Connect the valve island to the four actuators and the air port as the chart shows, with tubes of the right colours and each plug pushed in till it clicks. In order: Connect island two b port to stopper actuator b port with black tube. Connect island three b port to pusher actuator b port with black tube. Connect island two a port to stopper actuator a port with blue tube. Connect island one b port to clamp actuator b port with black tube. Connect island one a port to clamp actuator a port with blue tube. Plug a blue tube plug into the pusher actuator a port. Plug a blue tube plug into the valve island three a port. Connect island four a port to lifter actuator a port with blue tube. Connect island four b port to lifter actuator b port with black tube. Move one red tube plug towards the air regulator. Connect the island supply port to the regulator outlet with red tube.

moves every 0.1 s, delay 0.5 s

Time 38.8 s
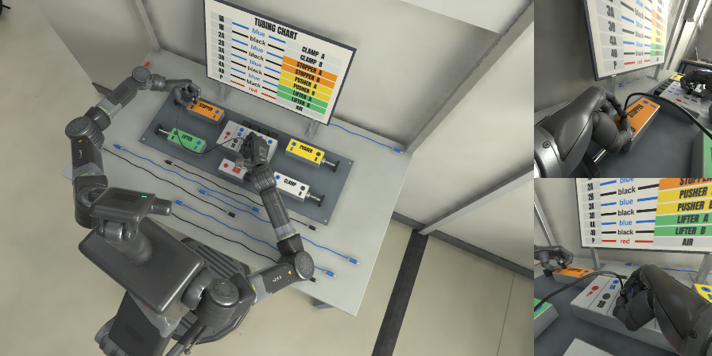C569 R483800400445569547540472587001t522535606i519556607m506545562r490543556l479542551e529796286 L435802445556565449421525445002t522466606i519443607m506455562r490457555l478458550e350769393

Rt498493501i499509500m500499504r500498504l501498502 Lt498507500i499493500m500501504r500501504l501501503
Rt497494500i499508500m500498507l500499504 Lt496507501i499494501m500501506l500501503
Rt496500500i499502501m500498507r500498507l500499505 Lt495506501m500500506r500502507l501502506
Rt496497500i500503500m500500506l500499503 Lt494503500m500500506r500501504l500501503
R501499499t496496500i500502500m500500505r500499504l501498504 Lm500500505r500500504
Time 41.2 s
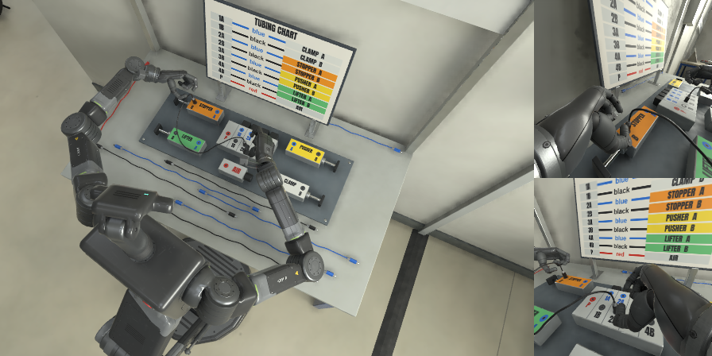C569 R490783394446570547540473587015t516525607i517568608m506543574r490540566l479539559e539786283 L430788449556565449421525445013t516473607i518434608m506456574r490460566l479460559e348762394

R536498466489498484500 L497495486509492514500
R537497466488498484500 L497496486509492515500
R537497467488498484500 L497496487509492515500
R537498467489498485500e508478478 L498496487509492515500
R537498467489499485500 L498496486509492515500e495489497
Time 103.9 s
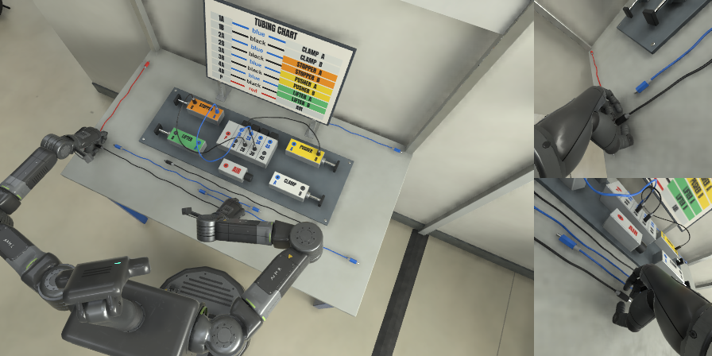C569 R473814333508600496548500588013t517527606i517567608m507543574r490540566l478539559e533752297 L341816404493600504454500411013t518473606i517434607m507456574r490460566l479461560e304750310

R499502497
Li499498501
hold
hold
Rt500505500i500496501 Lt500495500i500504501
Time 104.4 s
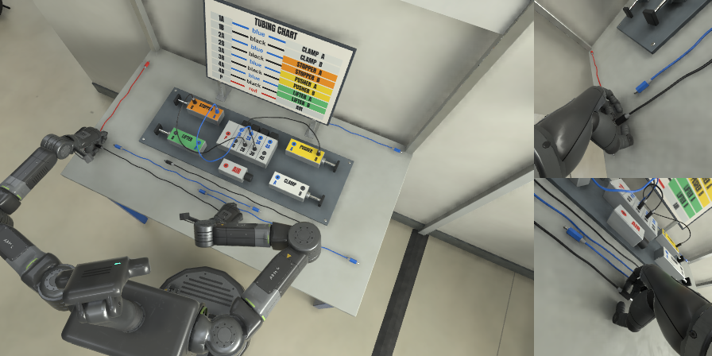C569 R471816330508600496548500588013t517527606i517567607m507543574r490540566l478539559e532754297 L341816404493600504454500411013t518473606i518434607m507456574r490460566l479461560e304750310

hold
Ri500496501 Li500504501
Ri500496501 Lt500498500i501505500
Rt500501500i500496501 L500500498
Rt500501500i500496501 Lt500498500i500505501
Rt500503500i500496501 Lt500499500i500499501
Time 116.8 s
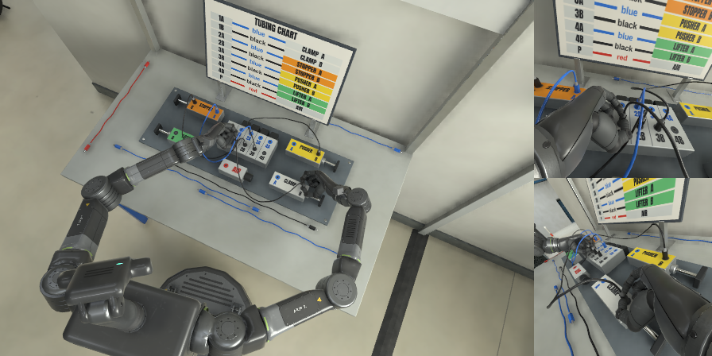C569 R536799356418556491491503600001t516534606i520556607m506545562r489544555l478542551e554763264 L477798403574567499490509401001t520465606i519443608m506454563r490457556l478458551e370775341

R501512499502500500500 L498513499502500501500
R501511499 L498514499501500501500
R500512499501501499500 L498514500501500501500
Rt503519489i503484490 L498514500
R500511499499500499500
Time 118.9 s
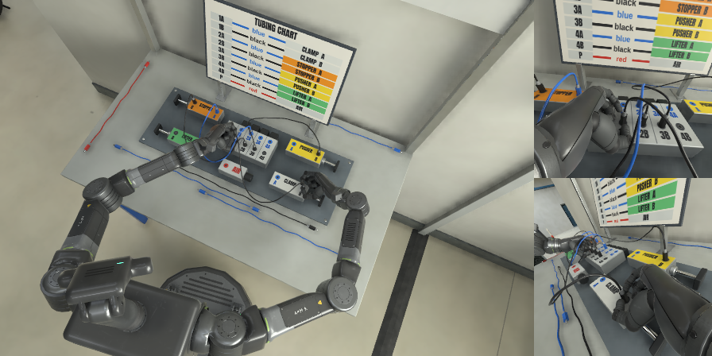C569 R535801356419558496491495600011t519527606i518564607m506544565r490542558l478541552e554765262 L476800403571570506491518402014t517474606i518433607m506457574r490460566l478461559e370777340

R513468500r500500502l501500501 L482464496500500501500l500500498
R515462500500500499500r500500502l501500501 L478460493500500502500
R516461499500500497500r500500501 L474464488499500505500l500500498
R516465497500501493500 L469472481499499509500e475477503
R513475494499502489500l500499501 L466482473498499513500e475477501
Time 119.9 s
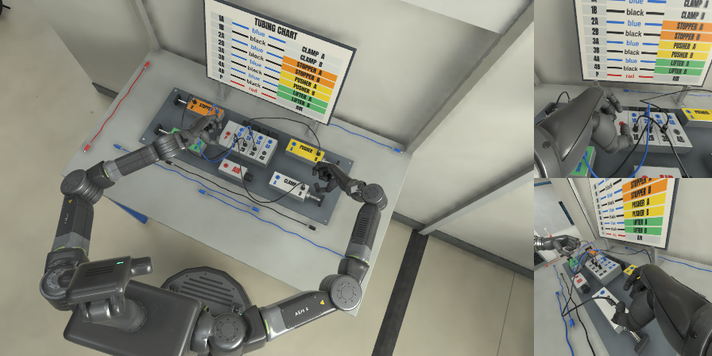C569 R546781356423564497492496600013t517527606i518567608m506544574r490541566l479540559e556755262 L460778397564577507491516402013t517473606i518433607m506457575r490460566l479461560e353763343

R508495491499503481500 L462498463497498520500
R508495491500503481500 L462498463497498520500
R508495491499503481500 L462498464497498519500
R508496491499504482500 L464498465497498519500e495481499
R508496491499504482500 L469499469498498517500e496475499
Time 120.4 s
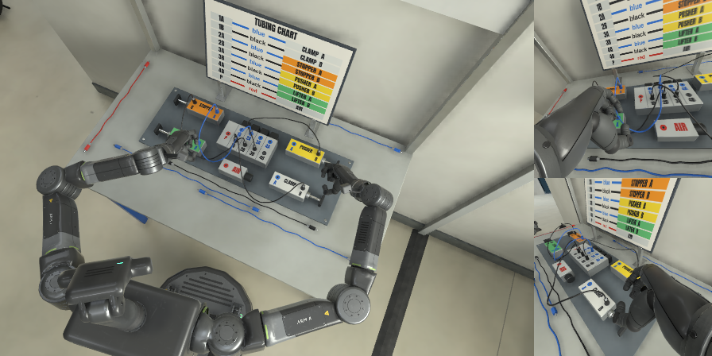C569 R553777352446584499498499600013t517527606i518567608m506544574r490540566l478539560e559747253 L440776378535593505490509401013t517473606i518433607m506457575r490460566l479461560e343753341

R508496491499504481500 L474499475498499514500e496473498
R507496492499503482500 L483499484498499509500e497481499
R507497493499503484500 L492499493
R506497494499502487500
R503497496500502490500
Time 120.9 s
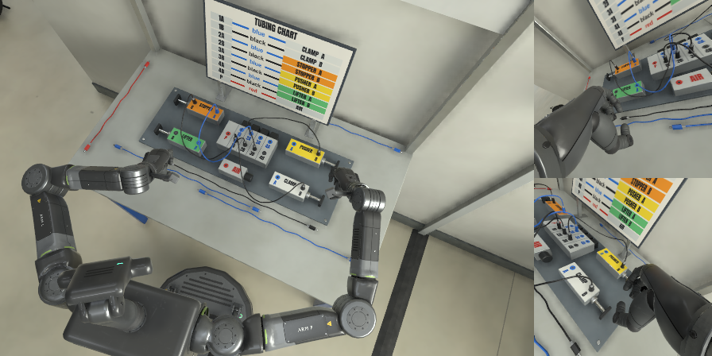C569 R559776347477597500505501600013t517527606i518567608m506544574r490540566l478539560e561743246 L420776360503600502492503400013t517473606i518433607m506457575r490460566l479461560e339744340

R501498497500501494500
hold
hold
hold
B500501496
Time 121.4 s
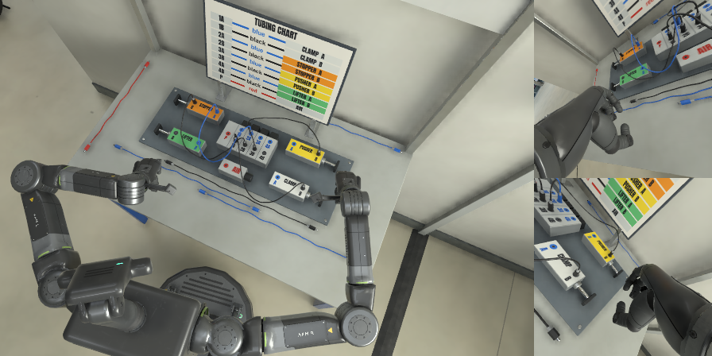C569 R564775344505600499510500600013t517527606i518567608m506544574r490540566l478539560e561742243 L414776355492600501493500400013t517473606i518433607m506457575r490460566l479461560e338739340

B500504484
B500507467
B500510451
B500513441
B500514436
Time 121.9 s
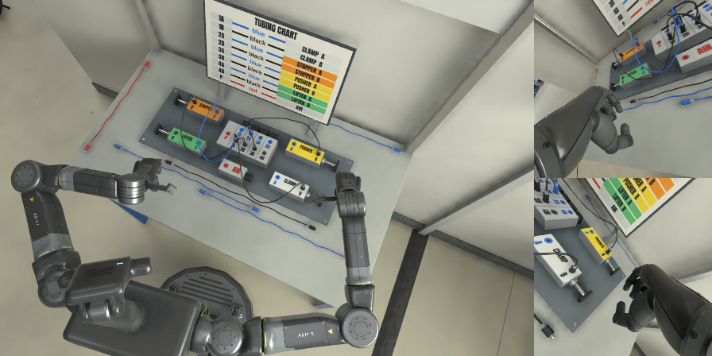C569 R565775343509600499511500599013t517527606i518567608m506544574r490540566l478539560e561742243 L415776355492600501493500400013t517473606i518433607m506457575r490460566l479461560e339739340

B500514435
B500513441
R499499499 B500511451
B500507465
B500503483
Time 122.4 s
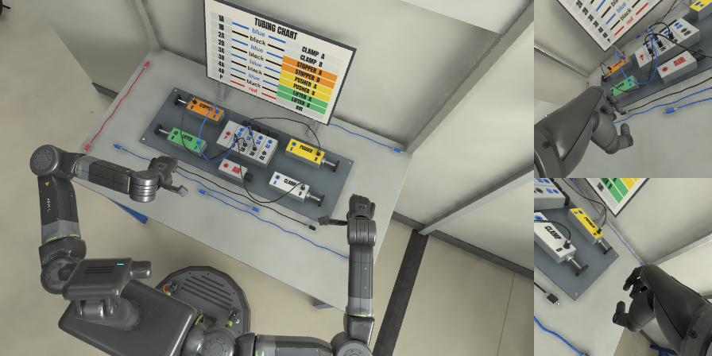C569 R576775317508600498529500596013t517527606i518567608m506544574r490540566l478539560e553742219 L430776356492600502474500403013t517473606i518433607m506457575r490460566l479461560e353739356

L499499499
hold
hold
hold
hold
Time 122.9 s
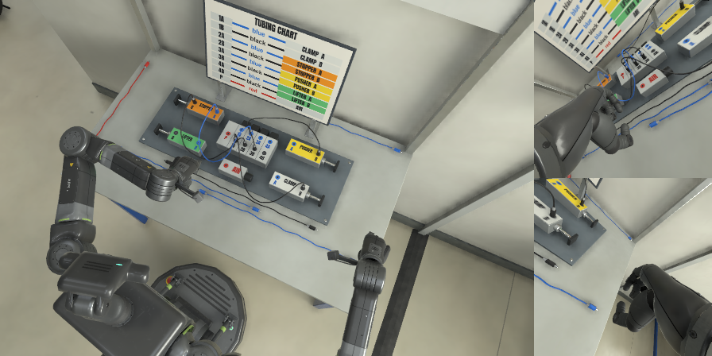C569 R581775293508600496544500590013t517527606i518567608m506544574r490540566l478539560e543742200 L443776355493600503459500409013t517473606i518433607m506457575r490460566l479461560e368739367

hold
hold
R499511500 L499511500e500499499
R498525500 L500524501e497501500
R498538500 L500536502e498510500
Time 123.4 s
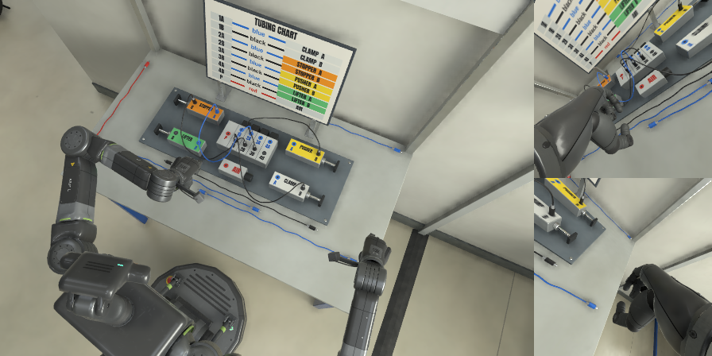C569 R581775293508600496544500590013t517527606i518567608m506544574r490540566l478539560e544742200 L443776355493600503459500409013t517473606i518433607m506457575r490460566l479461560e367739367

R498545500 L501545502500501500500e499520500
R497550500 L500550501e501526499
R497551500 L500551501e500526499
R498546499 L499546501
R499537500 L499536501501500500500
R499528499 L499526499
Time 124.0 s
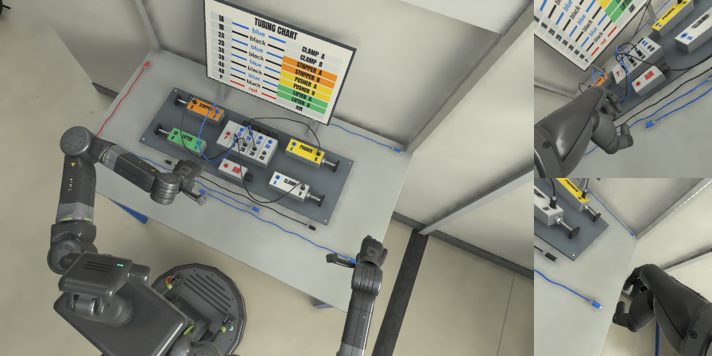C569 R581787293508600496544500590013t517527606i518567608m506544574r490540566l478539560e543745199 L444787355492600503459500409013t517473606i518433607m506457575r490460566l479461560e367743367

R499519500 L499517499
R499511500 L498509498
R498507500 L497504497
L496501494
L495500491
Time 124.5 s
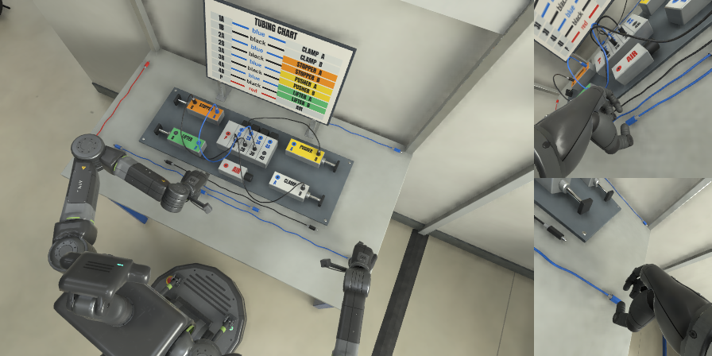C569 R580811293508600496544500590013t517527606i518567608m506544574r490540566l478539560e543750199 L444810356492600504459500409013t517473606i518433607m506457575r490460566l479461560e367754366

L494500490
Ri499501501 L494501490
L495502491
L496503493
L497503495
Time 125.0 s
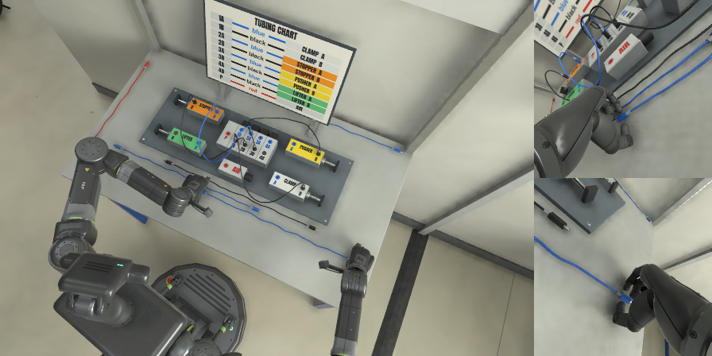C569 R580816293508600497544499590012t517527606i518566607m506544574r490540566l478539560e543751200 L444814354492600504459500409013t517473606i518433607m506457575r490460566l479461560e367756366

L498503497e501498501
hold
hold
hold
Ri499502502 L500501499i499500501
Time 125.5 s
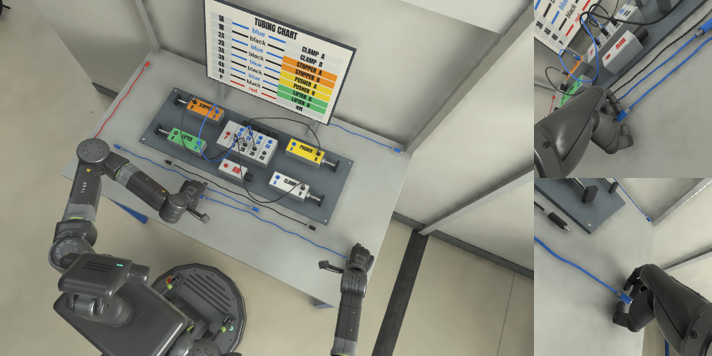C569 R580816293508600497544499590012t517527606i517566607m506544574r490540566l478539560e543751200 L442816350492600504459500409013t517473606i518433607m506457575r490460566l479461560e367758366

L501501498
L501501498i499500502
hold
hold
hold
hold
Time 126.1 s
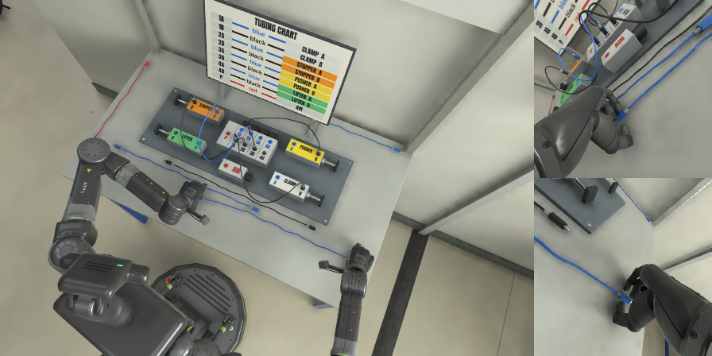C569 R580816293508600497544499590013t517527606i517566607m506544574r490540566l478539560e543751200 L442816349492600504459501409013t517473606i517434607m507457575r490460566l479461560e368757366

Rt500505501i500496501 Lt500496501i500505501
Rt500505500i500495500 Li501505500
Lt501496500i501505500
Ri500495500 L499501499t500497500i500505501
Rt500501500i500496501 Li500504501
Rt500502500i500496501 Lt500498500i500504501
Rt500503500i500501500 Lt500501499i500501499m500500499
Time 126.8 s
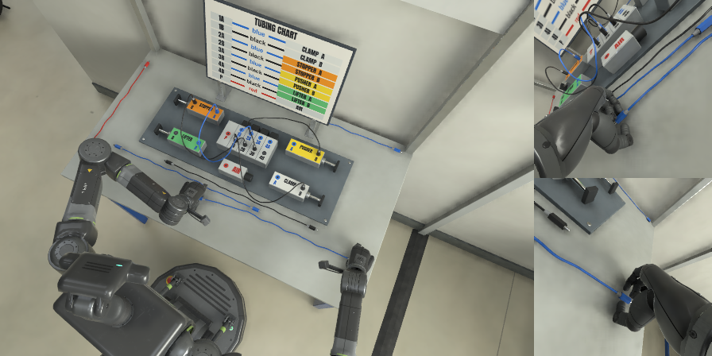C569 R580816293508600497544499590008t517531607i518564608m506544574r490540566l478539560e543751200 L442816349492600504459501409008t517470607i518437608m507457575r490460566l479461560e369757366

Rt500500499i500499499 Lt501498498i501502498m500500497r500499498l500500498
Rt501502498i501497498m500500497r500500497l501500498 Lr500500497
Lt501496499i501503500m500500497r500500497l501500497
Rm500500497r500500497l501500497 Li500503500m500500497r500500497
Ri500497500m500500497r500500497l501500497 Lm500500497r500500497l501499498
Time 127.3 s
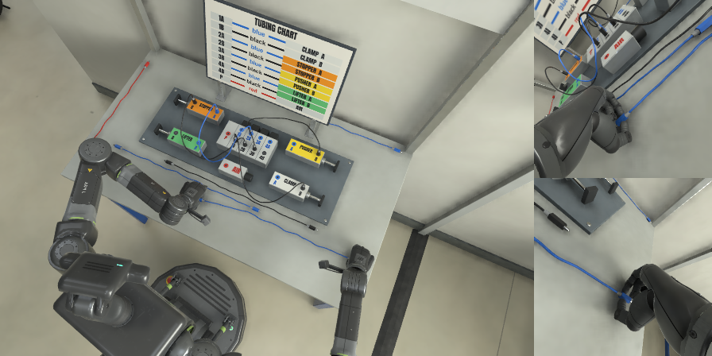C569 R580816293508600497544499590003t517533607i518559608m507544574r490540566l478539560e543751200 L442816349492600504459501409004t517468607i518442608m507457574r490460566l479461560e369757366

Rm500500497 Li500504499m500500497r500500497l500500498
Rm500500497r500500497l500500498 Lm500500497r500500497l500500498
Rt500502499i501496499m500500497r500500497l500501498
R499501499499500499500 Lm500500497r500499498l500499498
R499501499495500494500m500500497r500501498l500501499 L497501500
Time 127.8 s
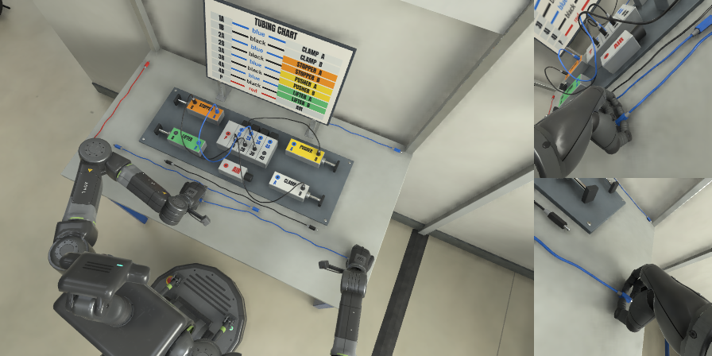C569 R580816293508600497544499590002t518534605i519559606m507544570r490540562l479539556e543751200 L442816349492600504459500409003t518467606i519442607m507456569r490460561l479460556e369757366

R498500499491499488500 L496501501500500501500
R498500500489499485500 L497501501502500507500m500499499r499499499l500499499
R498500500488500484500m500501500r499501499l500501499 L498500501504500514500
R499500500488500484500 L499500500505501518500
R499500499488499484500 L500500500505501520500e538489500
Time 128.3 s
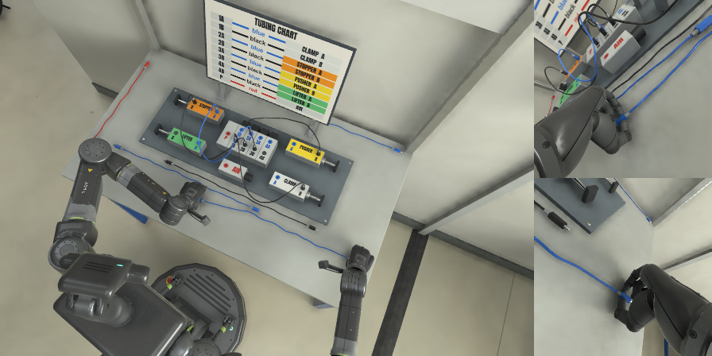C569 R581816293511599495544500590002t518534606i519558607m507544566r490540559l479540553e543751200 L442816349492600504459500409002t518467606i518442607m507456565r490459558l479460553e369757366

R499500499488499484500 L500500500505501520500e540482499
R499501499489499484500e502502515 L499500500505501519500e539480496
R499501499489499484500 L499500500505501519500e538481494
R499501499488498484500 L499501500505501519500e539481491
R498501500489498483500 L500501499505501519500e538483489
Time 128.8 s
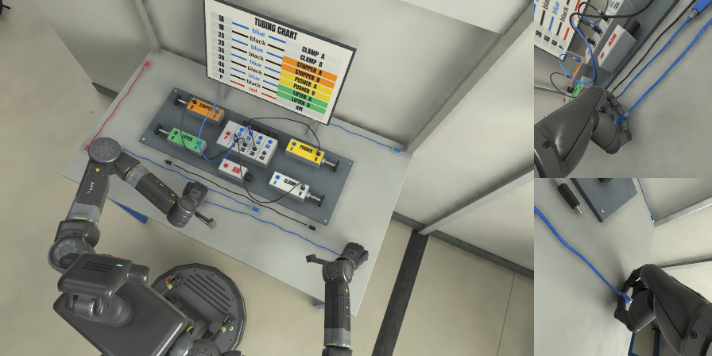C569 R581815293538590476543506590002t518534606i519558607m507545565r490542557l478541552e544753206 L441816349470595511458497409003t518467606i519443607m507456564r490458557l478459552e381755366

R499501499491499484500 L499501499505501519500e537484487
R499501499494499489500 L499501499506502519500e537485485
R499501499 L498501500507502517500e532490485
L498501500505501511500
hold
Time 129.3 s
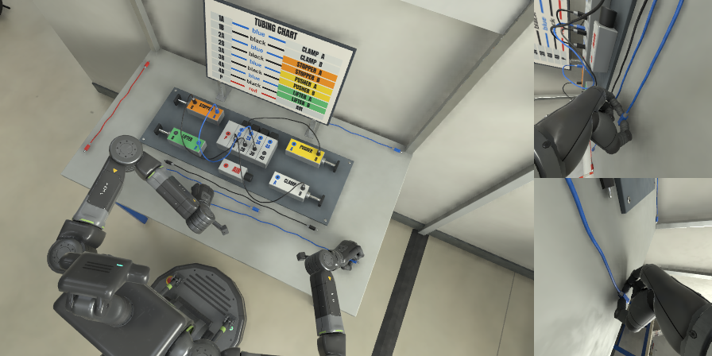C569 R582814292562569463543510590002t518534606i519558607m507545565r490542557l478541552e545754213 L440815350441578519458491409003t518467606i519443607m507456564r490458557l478459552e400745363

Lt499496498r500499500
hold
hold
Rt500503499i500498500r500501500
hold
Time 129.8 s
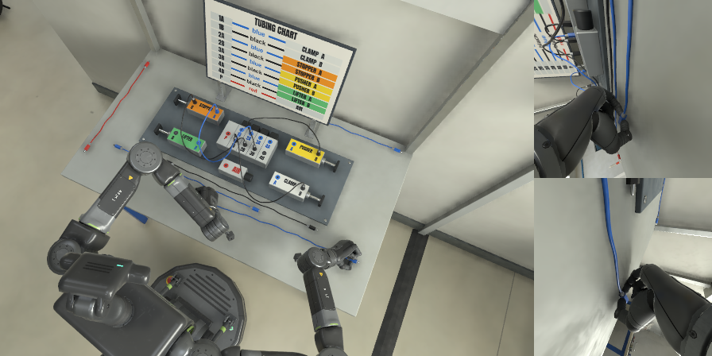C569 R582814292568561460543510590002t518534606i519558607m507545565r490542557l478541552e545756216 L440814350426561527459490409003t518467606i519443607m507456564r490458557l478459552e413741357

hold
hold
Rt501508496i501494498m500499501r500500501l501500501 Lt500492496i501508497m500500502r500500501l501501501
Rt501515492i502488494 Lt502485492i503514493
Rt502519488i503484490m500500499r500500499l501500500 Lt502481488i504518489m499500500r500500499
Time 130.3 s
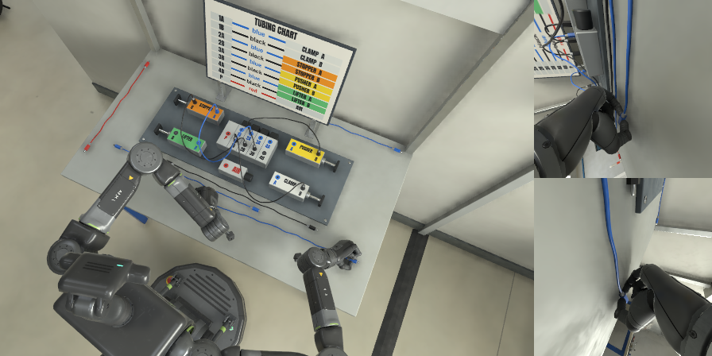C569 R582814292568561460543510590003t518534606i519558607m507545565r490542557l478541552e545756216 L440814350426561527459490409002t518466606i519443607m507456564r490458557l478459552e413741357

Rl500500499 Lt502481488m500500498l500499499
Rt502519488i504483490m500501498l500500498 Lt502480488i504518489r500499498
Rr500501499 Ll500499499
Rr500501499 Lm500499499
hold
hold
